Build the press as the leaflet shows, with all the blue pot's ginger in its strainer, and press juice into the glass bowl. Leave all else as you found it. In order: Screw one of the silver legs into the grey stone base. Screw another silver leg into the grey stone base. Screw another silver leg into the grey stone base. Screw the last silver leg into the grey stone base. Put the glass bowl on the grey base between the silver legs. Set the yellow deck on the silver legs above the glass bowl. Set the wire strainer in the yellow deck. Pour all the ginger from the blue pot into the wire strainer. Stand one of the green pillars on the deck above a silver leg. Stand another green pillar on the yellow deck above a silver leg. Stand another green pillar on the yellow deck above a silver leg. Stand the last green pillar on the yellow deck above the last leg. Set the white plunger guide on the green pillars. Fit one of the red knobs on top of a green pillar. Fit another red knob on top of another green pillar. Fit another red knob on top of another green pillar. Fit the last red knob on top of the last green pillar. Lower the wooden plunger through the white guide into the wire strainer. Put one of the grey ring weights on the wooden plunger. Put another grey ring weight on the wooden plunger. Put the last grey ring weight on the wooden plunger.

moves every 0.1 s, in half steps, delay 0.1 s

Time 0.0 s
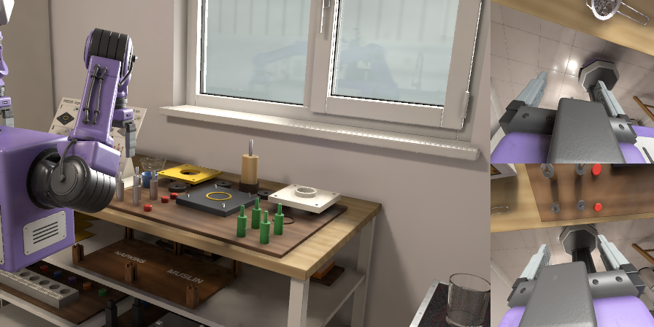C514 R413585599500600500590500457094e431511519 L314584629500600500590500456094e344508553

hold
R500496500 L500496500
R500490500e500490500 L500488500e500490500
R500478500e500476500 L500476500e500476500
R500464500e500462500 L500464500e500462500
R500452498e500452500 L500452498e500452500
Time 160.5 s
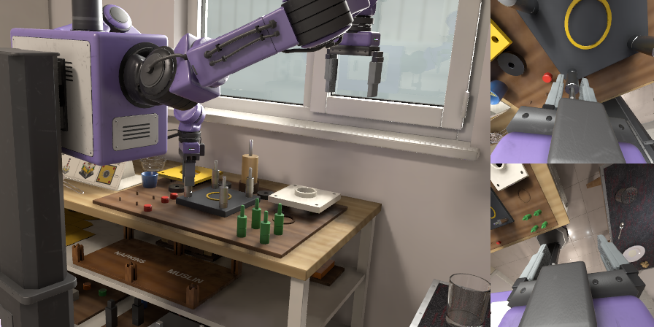C514 R563528525500600500575500434094e530489450 L465610615500600500547499412033e408493621

L500498500500354500500e543462457
L500500500500354500500
L500500500500354500500
L500500500500356500500e545472450
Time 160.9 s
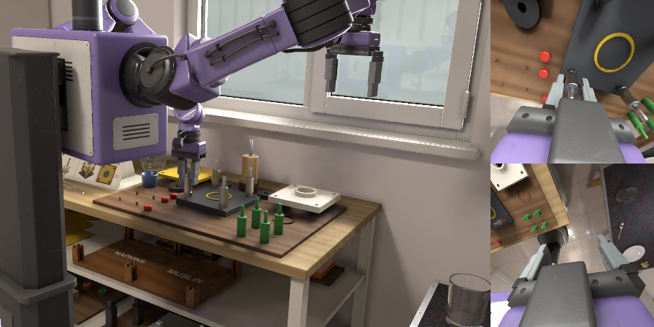C514 R563527525500600500575500434094e530489450 L465610615501600500597499476033e416486613

L499498502500356500500
L499500502500356500500
L499500502500354500500e538484450
L502500501502354501500
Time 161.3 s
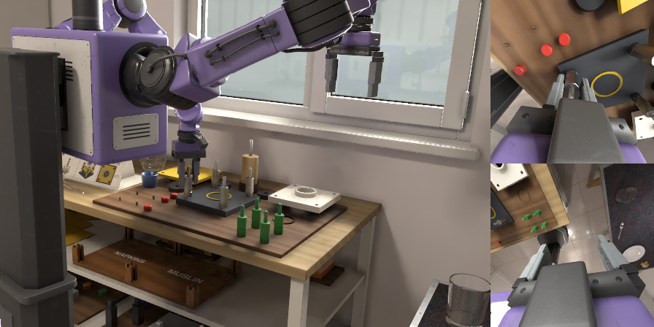C514 R563528525500600500575500434094e530489450 L465610615501600500583499556033e423482605

L502500501502354501500
L502500501500364500500
L500498500500402500500
L500498500500446500467
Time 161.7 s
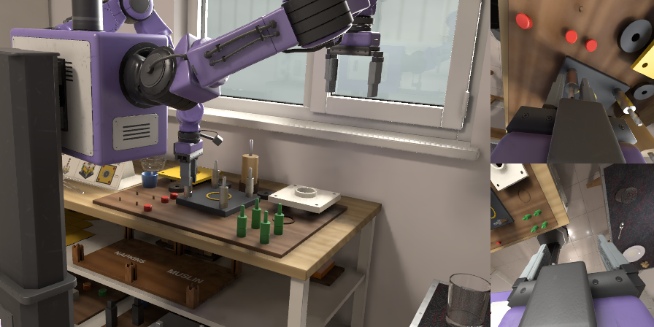C514 R563528525500600500575500434094e530489450 L465610615500600501516499599033e428481597

hold
hold
hold
hold
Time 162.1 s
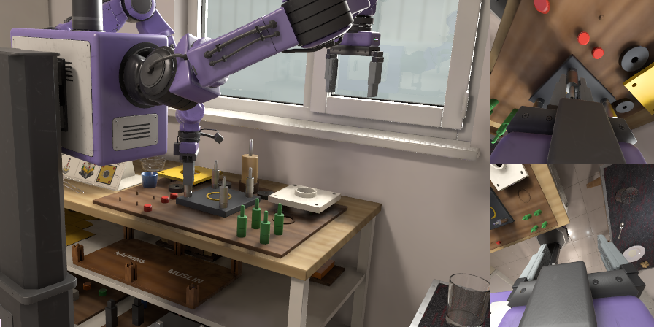C514 R563528525500600500575500434094e530489450 L465609615500600501501499600024e429481595

hold
L499500502500548500500
L499500502500594500500
L499500502500630500500e470506545
L499500502500640500500
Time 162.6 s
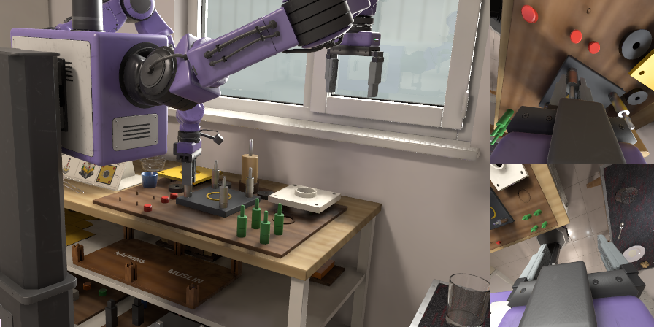C514 R563528525500600500575500434094e530489450 L465609615500600501540499591024e427481599

L499500502500644500500
L499502502500644500500e458516554
L498502503498646499500
L498502503498646499500
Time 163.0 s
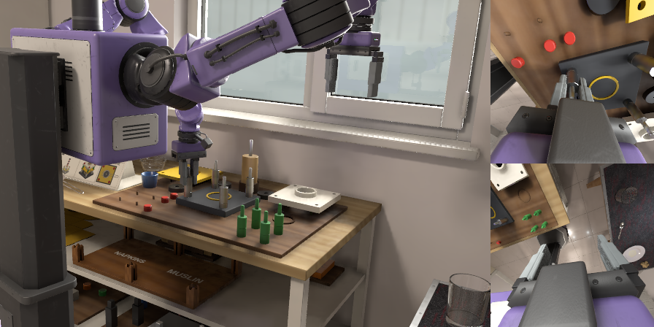C514 R563528525500600500575500434094e530490450 L465609614500600501595499532024e420484607

L500502504498646499500
L500502504500646500500e452534556
L500502504500646500500
L500502504498644499500
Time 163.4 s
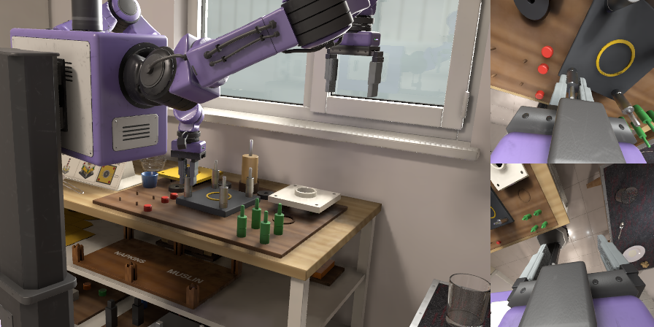C514 R563527525500600500575500434094e530489450 L464609614501600500587500450024e413488616

L501502505498644499500e456542544
L502502504500646500500e457548542
L502502504500646500500
L502502504498646499500
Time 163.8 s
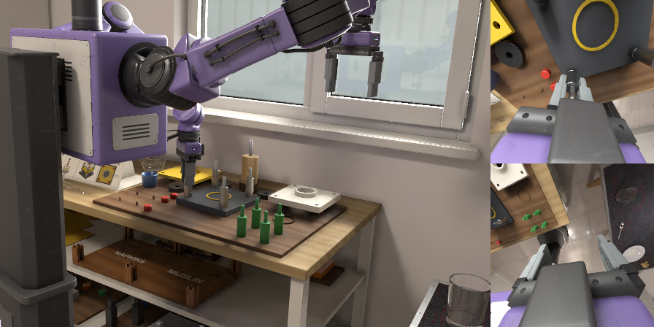C514 R563527525500600500575500434094e530489450 L464609615500600500521500402024e406495623

L502502504498646499500e466540527
L503502502500646500500e470544524
L503502502500644500500
L503502502500644500500
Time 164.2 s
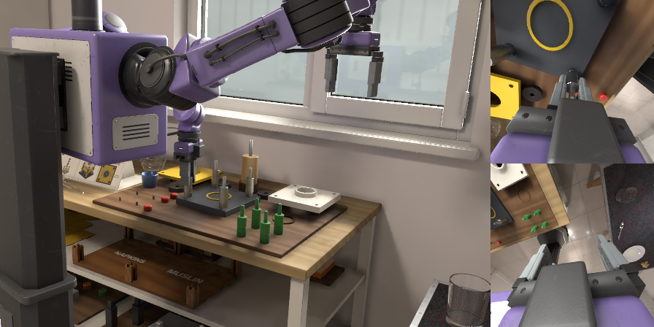C514 R563527525500600500575500434094e530489450 L464610615500600500442500419024e401501627

L503502502498646499500e477540517
L502502501500646500500
L503502499500646500500e479538513
L503502499500646500500
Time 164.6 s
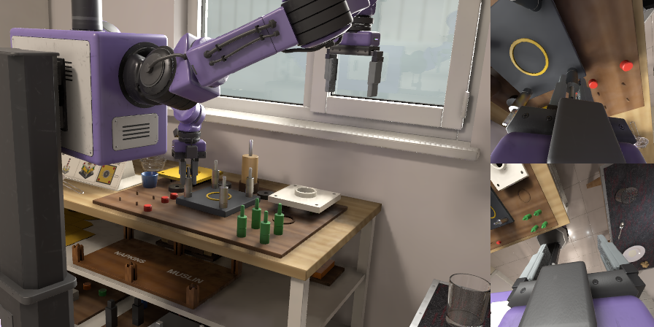C514 R563527525500600500575500434094e530489450 L465610615500600500401500489024e397507629

L503502499500646500500e483532509
L501502498500646500500
L500502500500646500500e484532507
L500502500500646500500
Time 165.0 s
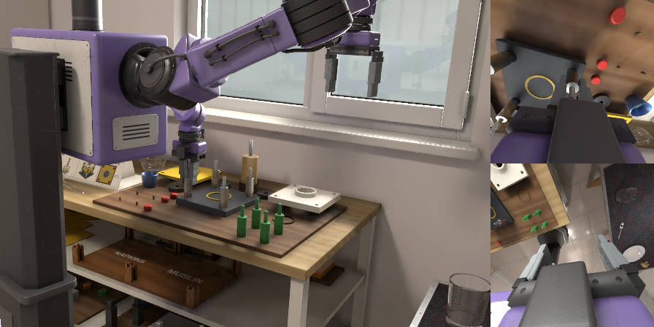C514 R563527525500600500575500434094e530489450 L465610615500600500425500566024e395512631

L500502500500646500500e483530506
L500502500500644500500
L500502500500644500500
L499502502500638500500e486524504
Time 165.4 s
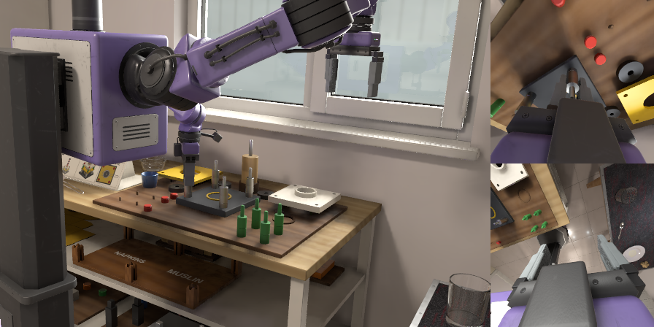C514 R563527525500600500575500434094e530489450 L465610615500600501499499600024e392516632

L499502502500600500500
L499502502500556500510
L499502502500522500509
hold
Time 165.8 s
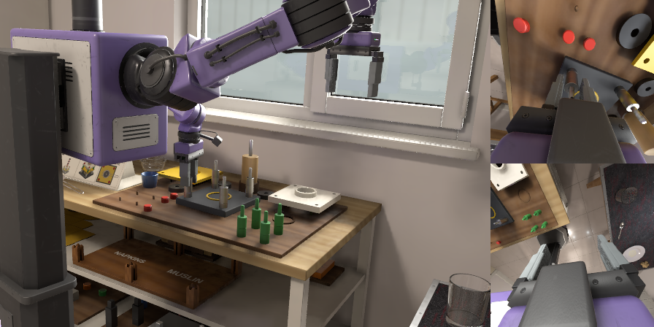C514 R563528525500600500575500434094e530489450 L465610615500600501542499591033e391519632

L498500499500500500500
hold
hold
hold
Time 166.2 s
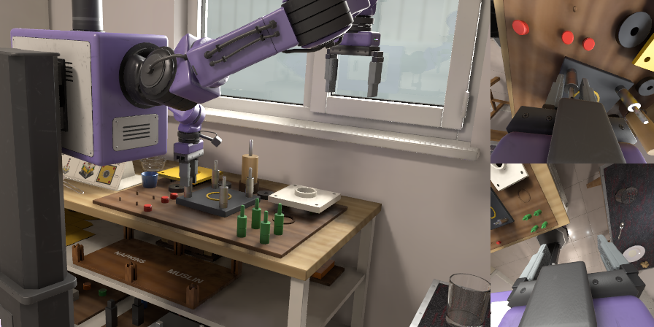C514 R563528525500600500575500434094e530489450 L465610615500600501542499591033e391518632

L500500500
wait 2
L501500498500454500500
L500500500500408500500e505486499
L500500500500372500500
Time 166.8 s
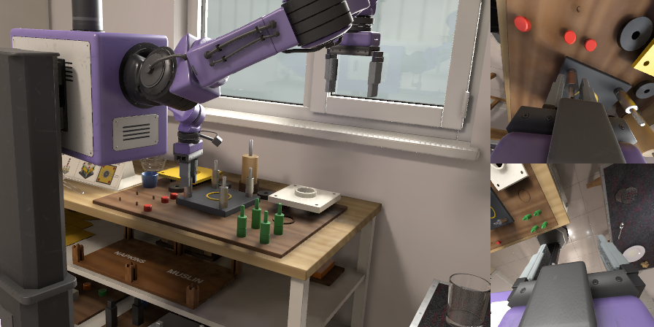C514 R563528525500600500575500434094e530490450 L465610615500600501522499598033e392517632

L500498500500358500500e511480497
L500498500500354500500
L499498502500354500500
L499500502499354502500e515476495
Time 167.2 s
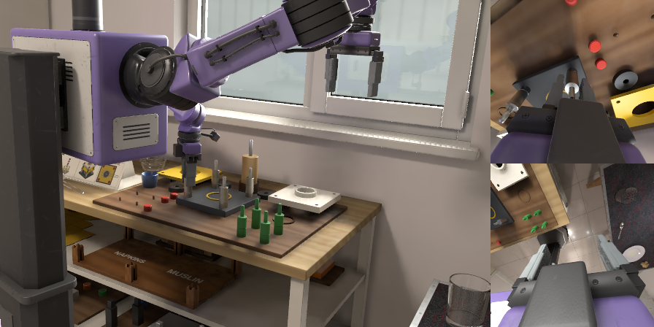C514 R563527525500600500575500434094e530489450 L465610615500600500444500583033e394513631

L499500502499354502500
L502500501502354501500e516474493
L500500500502354501500
L500500500502354501500e517472491
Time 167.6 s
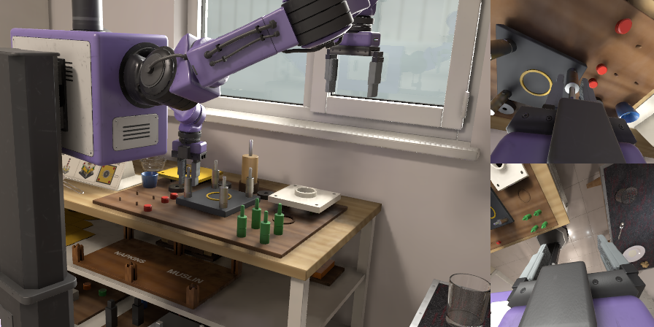C514 R563528525500600500575500434094e530489450 L465610615500600500401500513033e396509630

L498500499500354500500
L500500500500354500500
L499498502500356500500e519468488
L500498500500356500500
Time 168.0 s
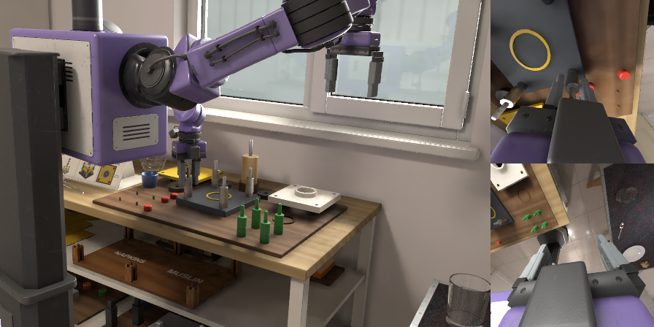C514 R563527525500600500575500434094e530489450 L465610615500600500424500435033e400503628

L500500500500354500500e521466484
L498500499500354500500
L498500499499354502500e529464477
L500498500499354502500
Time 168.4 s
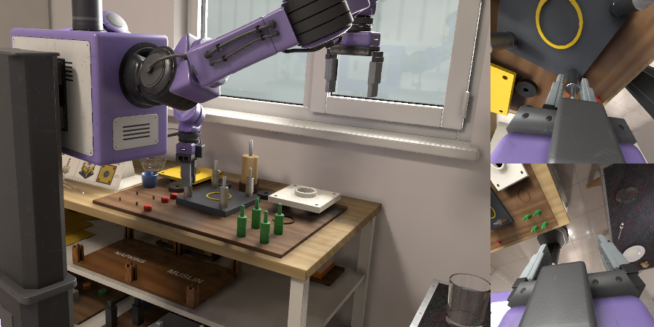C514 R563528525500600500575500434094e530489450 L465610615500600500497500400033e404498625

L500498500500354500500e533462470
L500500500500354500500
L500500500500354500500
L500500500500354500500e542464459
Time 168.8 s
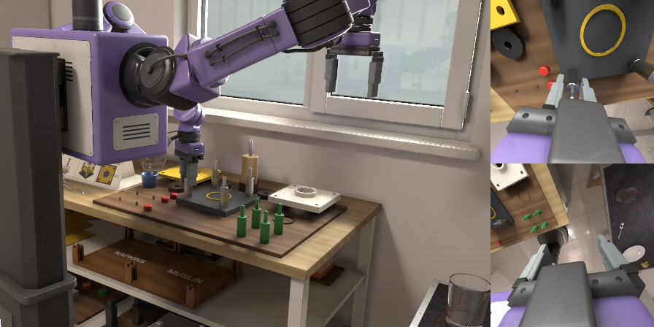C514 R563528525500600500575500434094e530489450 L465610615501600499572499431033e410491619

L500498500500356500500
L500500500500356500500
L500500500500356500500e542472450
L499500502502354501500
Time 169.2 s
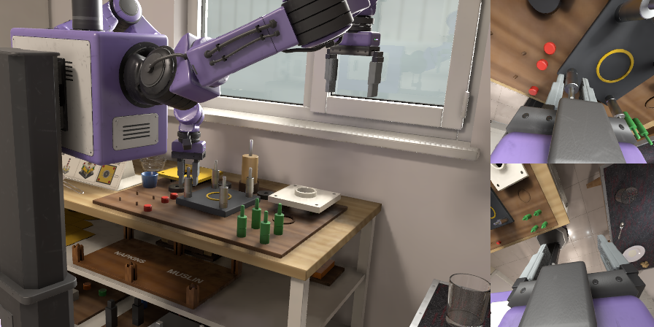C514 R563528525500600500575500434094e530489450 L465610615501600500600499507033e418485611

L500500500500354500500
L500498500500354500500e539484451
L500498500500356500500
L501498503500356500500
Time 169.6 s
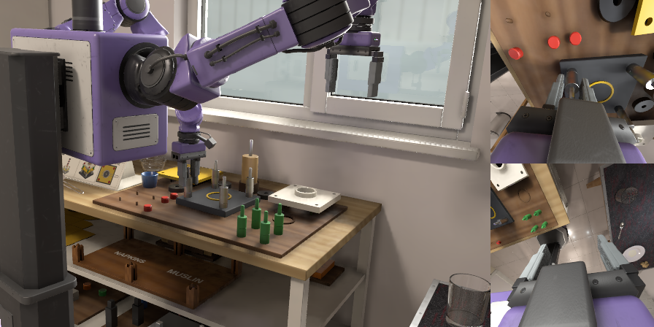C514 R563527525500600500575500434094e530489450 L465610615500600500561499579033e424482603

L501500503500364500500
L502500501500402500500
L500500500500446500467
L500500500
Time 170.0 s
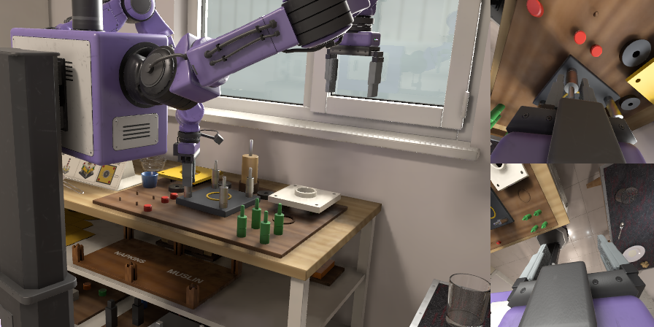C514 R563528525500600500575500434094e530489450 L465610615500600500504500600024e429481597

hold
hold
hold
hold
L499500502500546500500
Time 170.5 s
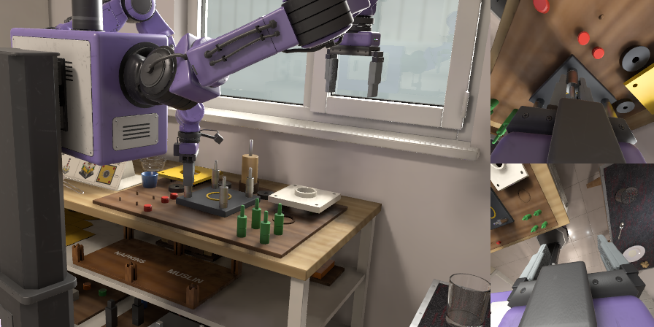C514 R563528525500600500575500434094e530489450 L465610615500600500501500600024e429481596

L499500502500594500500
L499500502500630500500
L499500502500642500500
L499500502500644500500
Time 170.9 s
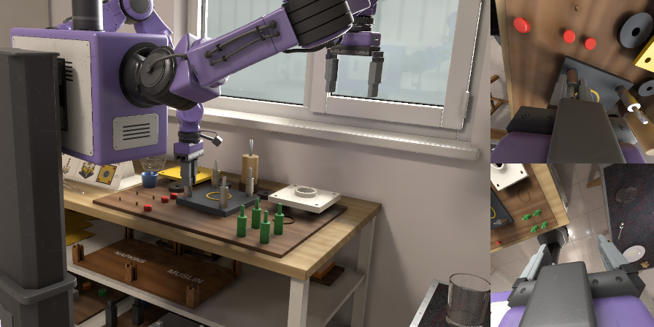C514 R563528525500600500575500434094e530489450 L465610614500600500558500581024e426482601

L498500503500646500500e462514550
L498500503500646500500
L498500503500646500500e454524557
L500500504500646500500
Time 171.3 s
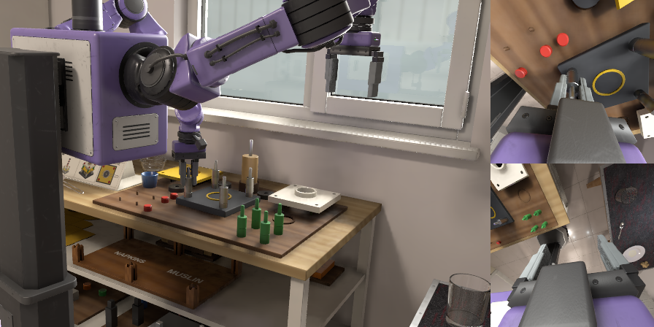C514 R563528525500600500575500434094e530489450 L465610614500600500599500512024e420484609

L500500504500646500500
L500500504498646499500e451536553
L501500505498648499500
L501500505498648499500e452544548
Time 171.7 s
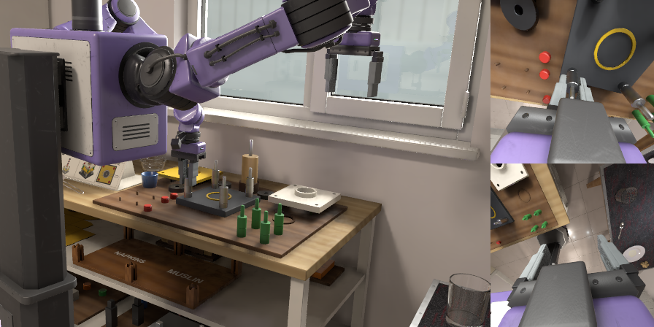C514 R563527525500600500575500434094e530489450 L464610614500600500575500434024e412489617

L502500504498646499500
L502500504498646499500e457546540
L502500504498646499500
L502500504498646499500e463548532
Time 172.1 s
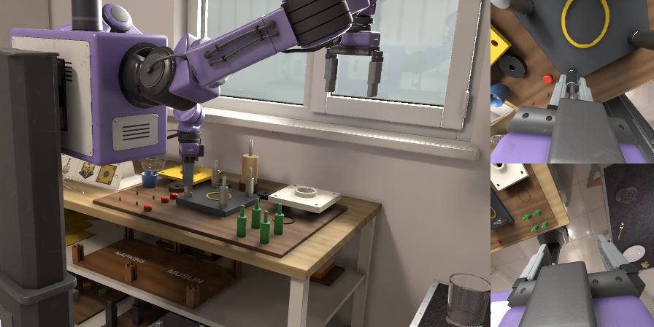C514 R563527525500600500575500434094e530489450 L464610615500600500501500400024e405496624

L503500502498646499500
L503502502498646499500e467546525
L503502502498646499500
L503502502498646499500
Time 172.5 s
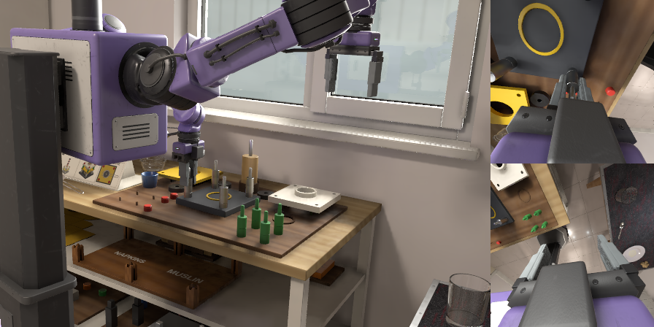C514 R563527525500600500575500434094e530489450 L464610615500600500427500432024e400503628

L503502499498646499500e478538515
L503502499497648501500
L503502499499648502500e480534511
L503502499499646502500
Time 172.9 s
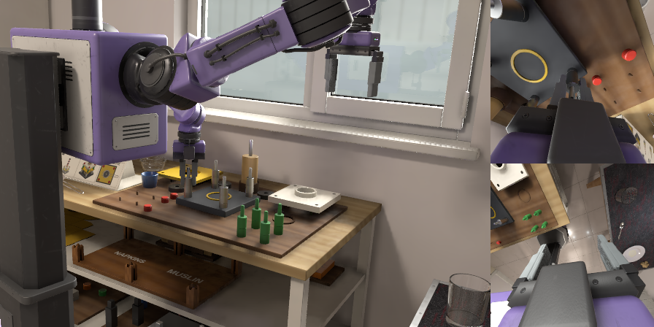C514 R563527525500600500575500434094e531489450 L465610615500600500400500509024e397508630

L501502498499646502500e483536509
L501502498499646502500
L500502500499646502500
L500502500500646500500e488526505
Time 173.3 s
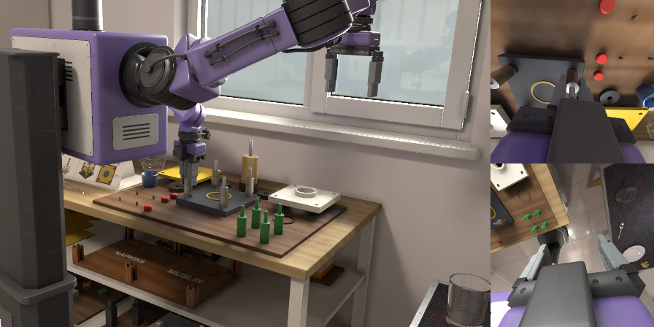C514 R563527525500600500575500434094e530489450 L465610615500600501440500580024e394513631

L498502499500646500500
L498502499500646500500e484526504
L497502501500640500500
L497502501500600500500
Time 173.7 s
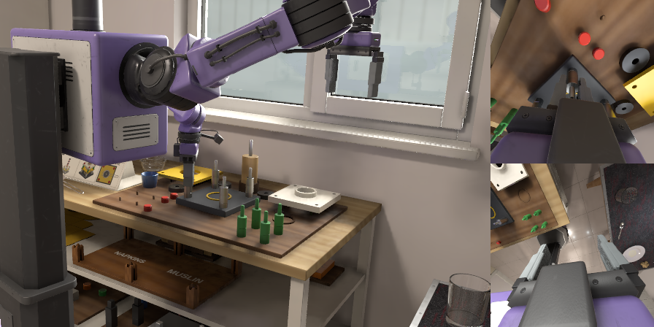C514 R563528525500600500575500434094e530490450 L465610615500600500519499598024e392517632

L499502502500556500510
L499502502500520500509
L500500500500506500500
hold
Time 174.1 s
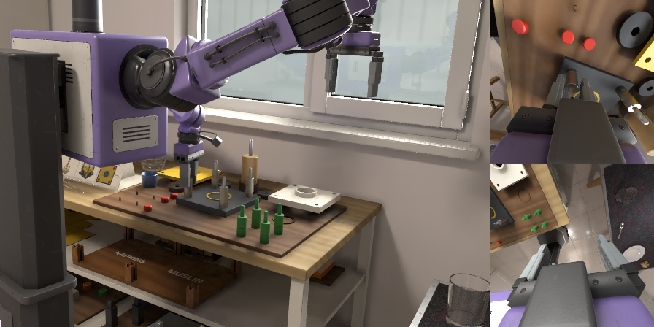C514 R563527525500600500575500434094e530490450 L465610615501600500542499591033e392518632

hold
hold
hold
L499500502500452500500e500498500
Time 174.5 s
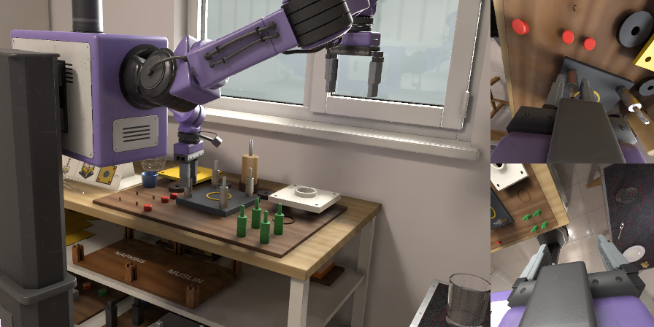C514 R563528525500600500575500434094e530490450 L465610615500600501542499591033e392518632

L499500502500404500500
L500500500500368500500e511482497
L500500500500356500500
L500500500500354500500e514480496
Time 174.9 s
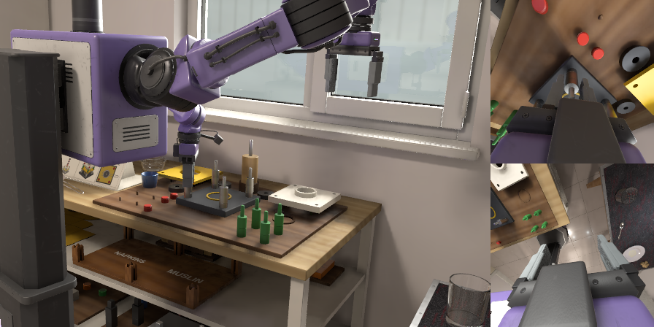C514 R563527525500600500575500434094e530490450 L465610615500600501481500598033e393515631

L500500500499352502500
L499498502499352502500e515476495
L499500502500350500500
L499500502502352501500e516474493
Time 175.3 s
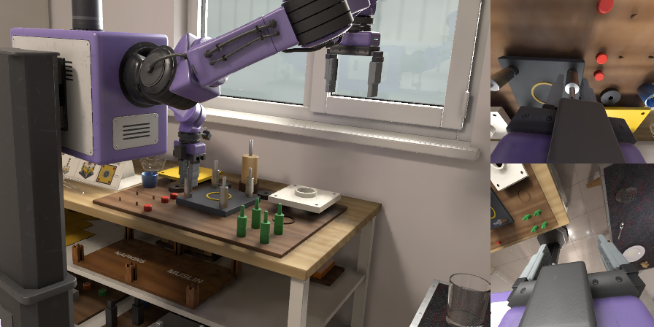C514 R563528525500600500575500434094e530489450 L465610615500600500414500550033e395511630

L500500500502352501500
L500498500500352500500e517472491
L500500500500352500500
L498500499500350500500e519468488
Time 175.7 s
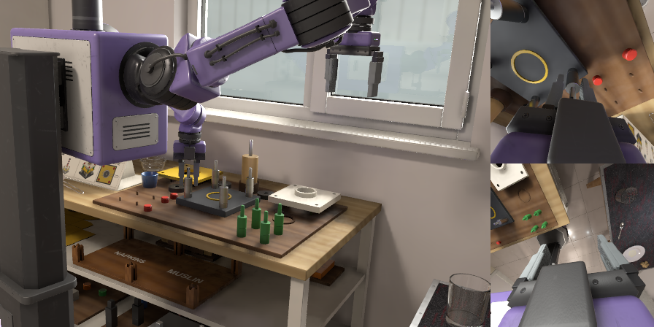C514 R563528525500600500575500434094e530489450 L465610615500600500405500468033e398506629

L500500500500352500500
L498498499499352502500e523466483
L500498500499352502500
L500498500500350500500e528466479
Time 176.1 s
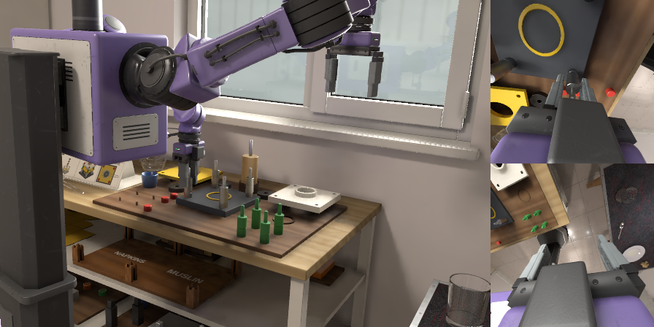C514 R563528525500600500575500434094e530489450 L465610615500600499461499408033e402500626

L500500500500350500500
L498500499500352500500
L500500500500352500500e538460466
L500498500500352500500
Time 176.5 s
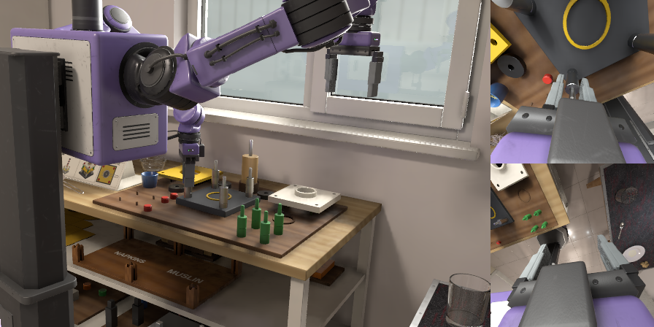C514 R563528525500600500575500434094e530489450 L465610615501600500545499411033e408494621

L500498500500352500500
L500498500500352500500e544464456
L500500500500352500500
L500500500500352500500
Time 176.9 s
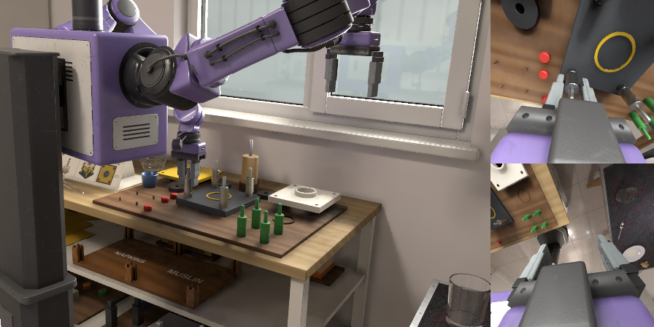C514 R563527525500600500575500434094e530489450 L465610615501600500597499475033e415487614

L500500500500352500500
L500500500500352500500e540480449
L501498503500352500500
L499500502500352500500
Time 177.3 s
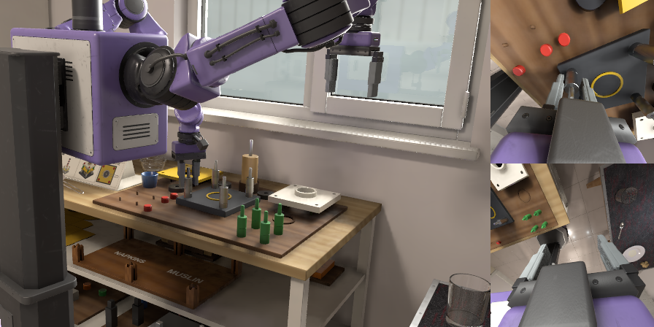C514 R563528525500600500575500434094e530489450 L465610615501600500582499557033e423483605

L501498503500360500500
L500500500500400500500
L500500500500446500467
L500500500
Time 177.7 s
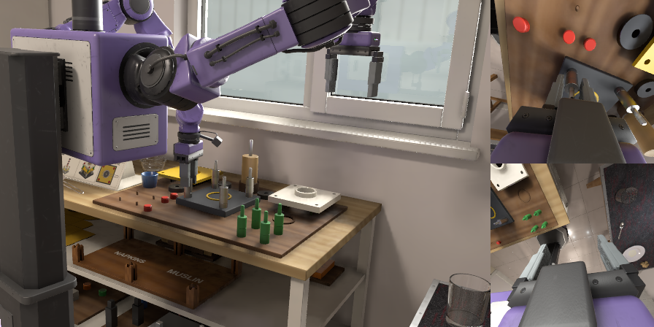C514 R563528525500600500575500434094e530489450 L465610615500600500533499595024e427482599

hold
hold
L502500501500500500500
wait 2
L502500501500548500500e485504522
